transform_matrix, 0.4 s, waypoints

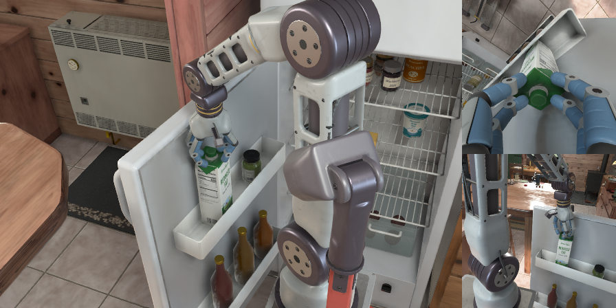R 588 -203 1096, 10 -14 -99, 78 63 -1, 32, tips 18 -24 146, 18 24 146, -18 25 147, -18 -24 147. Base. Camera 150 640 1852, 33 -71 -62, -92 -38 -6
matrix: -0.622 0.777 0.100 0.588 0.764 0.629 -0.139 -0.203 -0.171 -0.010 -0.985 1.096; gripper: 0.032; thumb: 0.018 -0.024 0.146; index: 0.018 0.024 0.146; middle: -0.018 0.025 0.147; ring: -0.018 -0.024 0.147
base: 0.000 0.000 0.000

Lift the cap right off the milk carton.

matrix: -0.645 0.758 0.102 0.586 0.747 0.653 -0.124 -0.203 -0.160 -0.004 -0.987 1.093; gripper: 0.019; thumb: 0.018 -0.017 0.146; index: 0.018 0.017 0.146; middle: -0.018 0.017 0.147; ring: -0.018 -0.017 0.147
